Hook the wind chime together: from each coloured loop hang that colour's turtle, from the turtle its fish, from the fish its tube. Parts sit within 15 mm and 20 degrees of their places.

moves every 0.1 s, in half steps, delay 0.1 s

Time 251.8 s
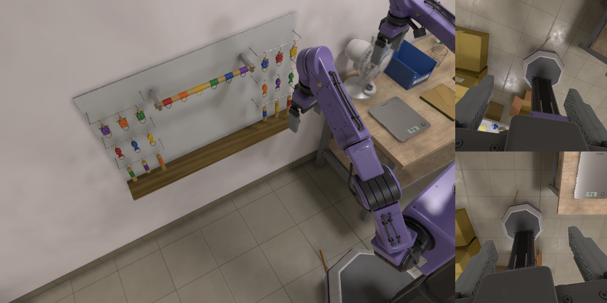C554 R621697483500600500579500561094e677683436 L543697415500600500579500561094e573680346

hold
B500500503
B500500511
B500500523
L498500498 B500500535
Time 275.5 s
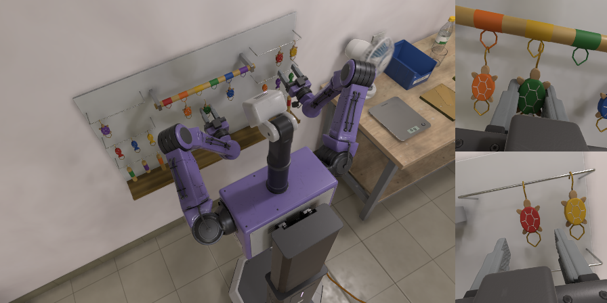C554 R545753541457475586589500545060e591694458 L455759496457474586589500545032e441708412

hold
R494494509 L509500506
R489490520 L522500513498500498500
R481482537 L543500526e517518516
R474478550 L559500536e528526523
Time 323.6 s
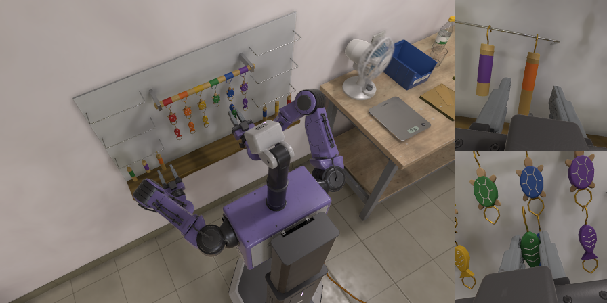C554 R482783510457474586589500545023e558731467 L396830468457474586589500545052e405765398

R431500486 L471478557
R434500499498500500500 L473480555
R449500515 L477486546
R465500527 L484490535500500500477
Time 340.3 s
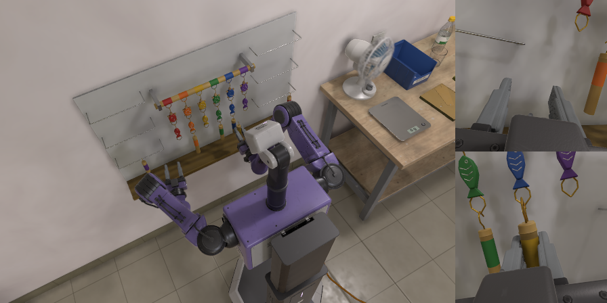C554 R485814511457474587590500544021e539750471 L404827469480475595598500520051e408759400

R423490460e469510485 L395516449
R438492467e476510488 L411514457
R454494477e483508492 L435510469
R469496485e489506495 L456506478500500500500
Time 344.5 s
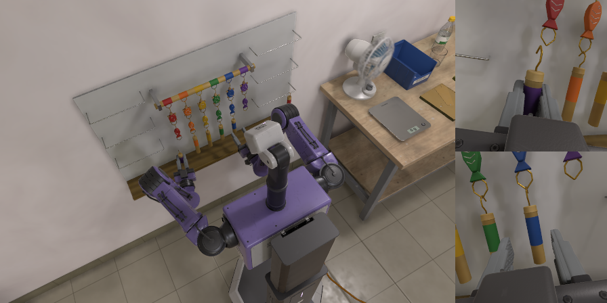C554 R489821512452474584587500550051e537754471 L420818478480474594598500521021e413753403

R618514560e550502524 L607490551
R618514560 L607490553
R618516560 L607490553e543516536
R618516560 L609490554e547522537
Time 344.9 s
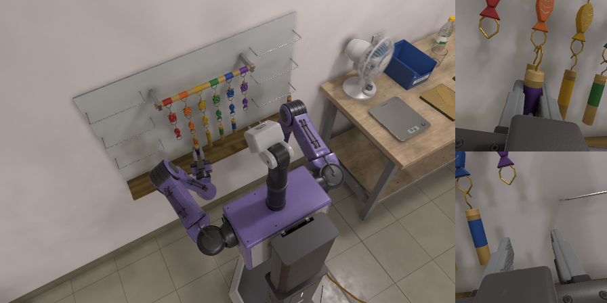C554 R509823522452474584587500550051e546754475 L439816488480474594598500521021e421755410

R616516559 L607492553e549522536
R616514559 L607492551e552522534
R618516560 L607490553
R618516560 L609490552
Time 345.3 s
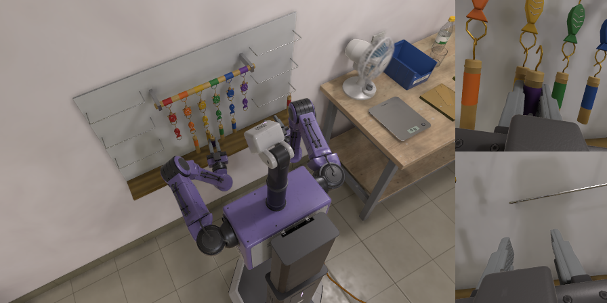C554 R530826533452474584587500550051e554756479 L458815497480474594598500521021e430759417

R616516559 L605490551
R612514556 L600490547
R599512549 L587492542
R585510542 L574494535e542528516
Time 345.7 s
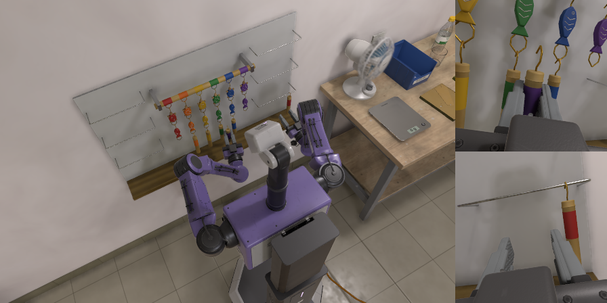C554 R550829543452474584587500550051e563761481 L477813506480474594598500521021e441764422

R563508531 L553496527
R543506520 L535496518
R522502511
L506498501
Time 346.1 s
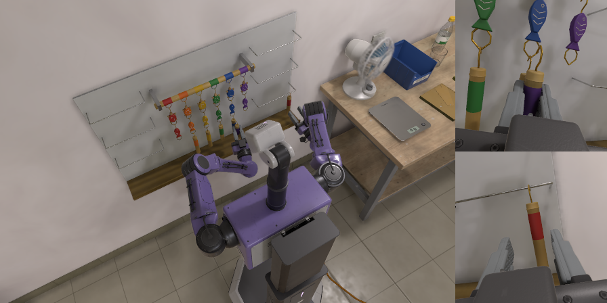C554 R561830549452474584587500550051e569765483 L486812511480474594598500521021e447768425

hold
hold
L500500500
L502500500
R494496507 L511500507500504500500
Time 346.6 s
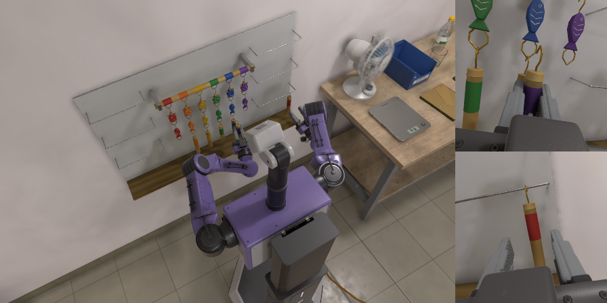C554 R562830549452474584587500549051e570765483 L486812511480474595598500520021e448768425

R490490518 L524500514500508500500
R481482537 L546500525e519528506
R474478551 L563500537e523550507
R471478557 L567500548e522572503
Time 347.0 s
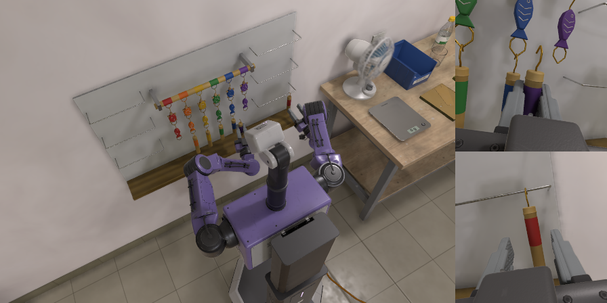C554 R559828553452474584587500549051e569764483 L491812514483474595599500517021e449770425

R471482557 L555502554e530568503
R475484546 L529502554e523552499
R482490535500500500478 L507502549e513540497
R491492521 L490500543
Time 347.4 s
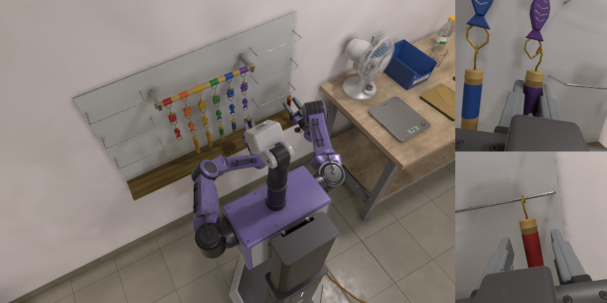C554 R555825563452474584587500549045e569764482 L500813523483474595598500517021e454781426

R496496509500500500486 L483500537
L484506527
L489512520
L494518509
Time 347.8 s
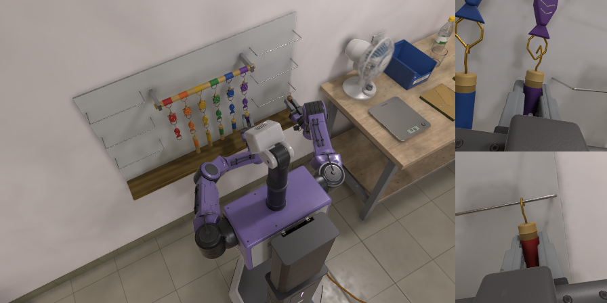C554 R554825565452474584587500549021e569764483 L498813530484474595599500517021e456785425

L497518503
hold
L500506500
hold
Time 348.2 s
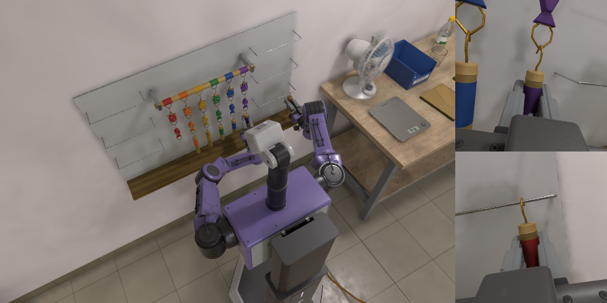C554 R554825565452474584587500549021e569764482 L497816531484474595599500517021e457788425

L500500500
hold
R500498498
R501492496
R501484494 L500500500500500500530
R506482485 L500502500
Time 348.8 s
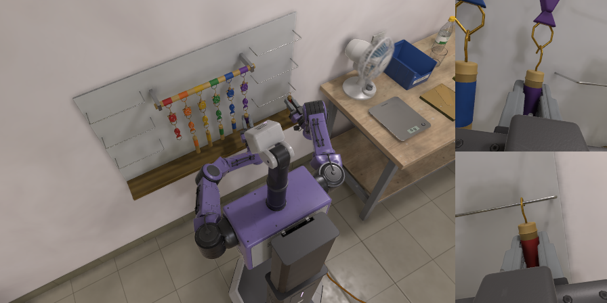C554 R554824564452474584587500549021e569763482 L497816531484474595599500517022e457788425

R512482474 L500502498
R523490454 L505500489e492504498
R524494440 L510500476e486504499
R514496431 L518498457e474506496
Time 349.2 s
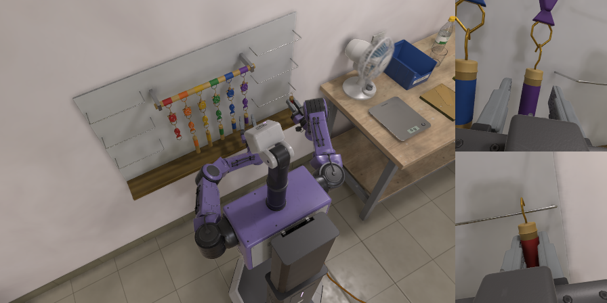C554 R557822559452474584587500549021e569759482 L498816530484474595599500517051e457788425

R493496431 L519500443
R462494432 L501498433
R433494435 L473498430
R409492440 L436498430
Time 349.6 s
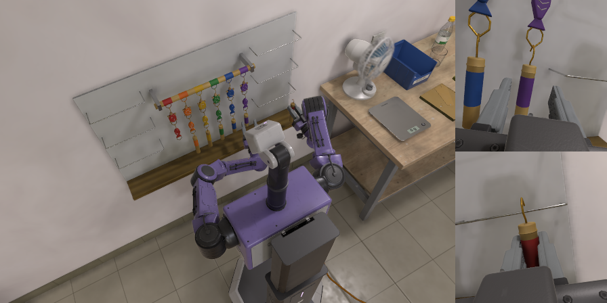C554 R554821547453474584587500549021e567755480 L500816520484474595599500517051e452788425

R396492443 L409500432e406464479
R392490444 L388500433
R392492444e460482487 L382500432
R392492444 L380498432
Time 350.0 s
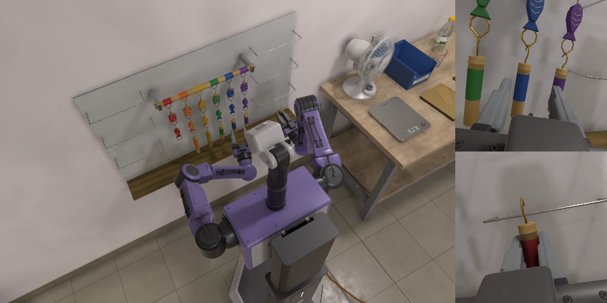C554 R537820537453474584587500549021e559751478 L484816508484474595599500516051e437781422

R391492446 L380498432e407464450
R391492446 L380500434e411466443
R392492444 L378500433e414472435
R392492444 L378500431
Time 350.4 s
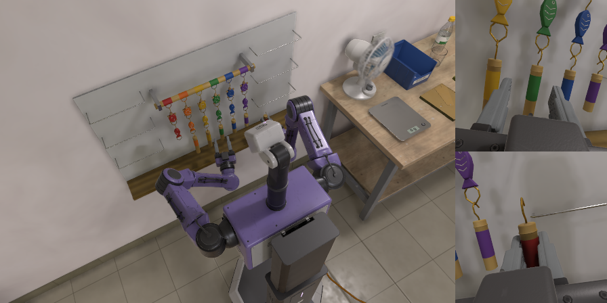C554 R517818527453474584587500549021e552749476 L464816496484474595599500516051e421774413

R394492445 L380500432
R394490445 L380498432
R394490445 L380500432
R394492445 L378500431
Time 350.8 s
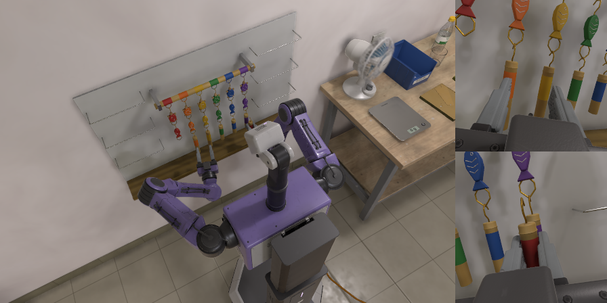C554 R499817518453474584587500549021e544749472 L443816484484474595599500516051e407768401

R391492446e456512484 L378500431
R393492447e458514484 L380500432e452476403
R393492447e460518485 L382500432
R394494445 L382502432
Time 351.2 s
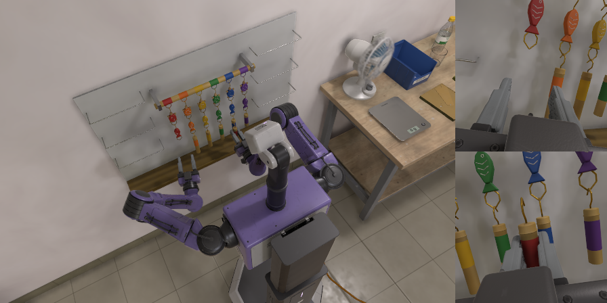C554 R479815508453474584587500549021e536751469 L422816471484474595599500517051e398763385

R392492444 L382500432
R394492445 L380500432
R394490445 L382498432
R398492446e459532474 L384500432
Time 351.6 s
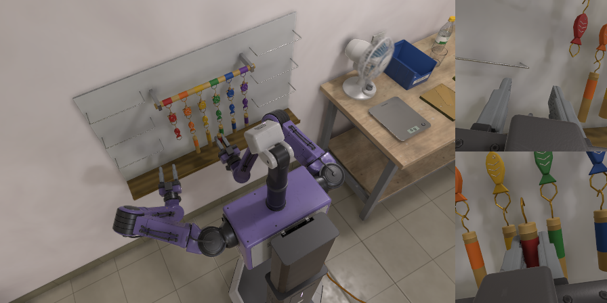C554 R460814499453474584587500549021e527755465 L401816459484474595599500516051e393759369

R401492449e474546490 L388500435
R414494456e485554501 L398500442
R428494463e493552505 L415498452
R449496474e494538501 L436498465
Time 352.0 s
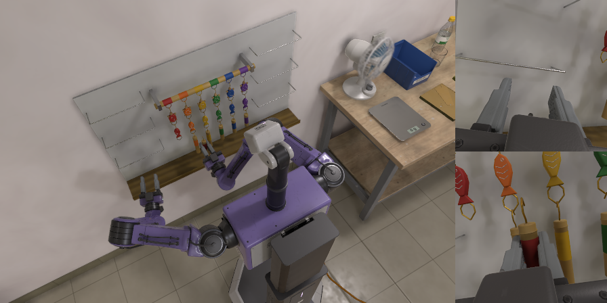C554 R443813490453474584587500549021e521762462 L382816448484474595599500516051e392756358

R467496484e496530501 L456498476
R483498492 L476498486
L491498494
hold
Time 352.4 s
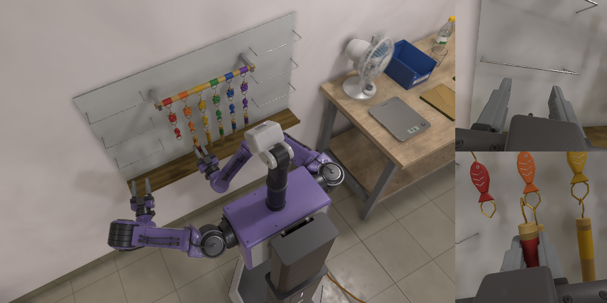C554 R437812487452474584587500549021e520768462 L374816444484474595599500517051e392755355

hold
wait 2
R489500495500496500500
R476500490500492500500
R453500479e495532497
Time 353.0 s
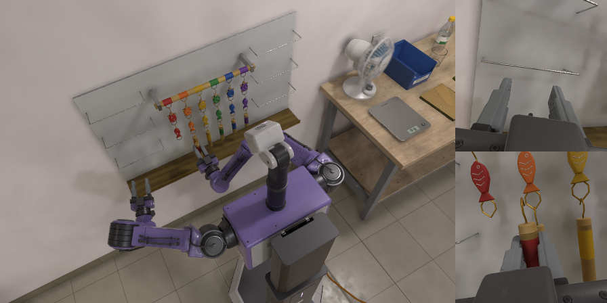C554 R437812487452474584587500550021e520768462 L374816444484474595599500517051e392755355

R438500476e491556494 Le500498500
R430500482e490570490
R433500497e486562482
R447500515
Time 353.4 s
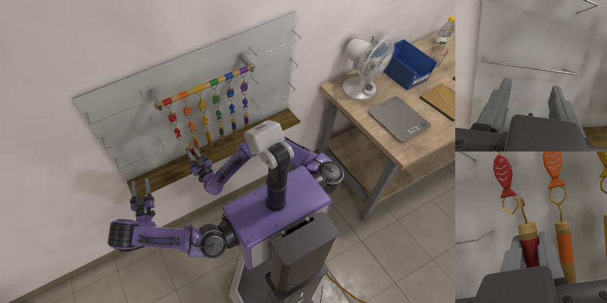C554 R427812483450474583585500552021e519776460 L374816444484474595599500517051e392755355

R463500526
R476500533
R482502535
R487506528 L500500500
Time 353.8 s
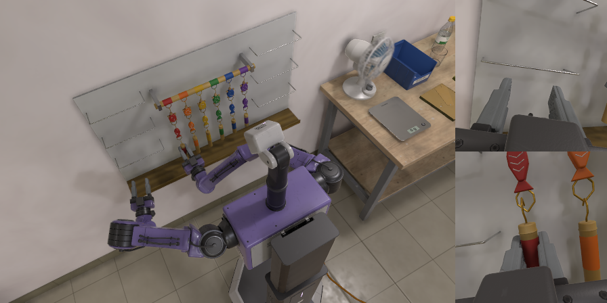C554 R419812487450474582585500552021e517783458 L374816444484474595599500517051e392755355

R492514519
R496518507
R497518503
R500512500
